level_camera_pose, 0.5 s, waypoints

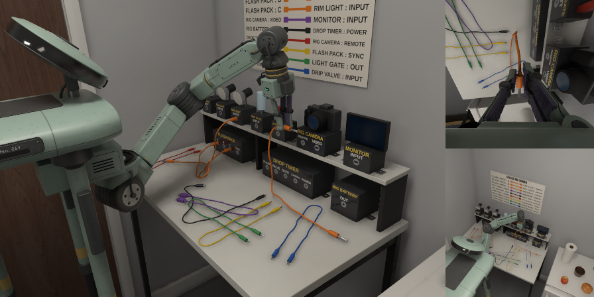R 164 342 1031, 13 99 6, 82 -15 55, 12. Base. Camera 630, -2 37 93, 100 6 0
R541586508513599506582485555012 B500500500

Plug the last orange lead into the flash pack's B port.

R520586537512599506581486557000
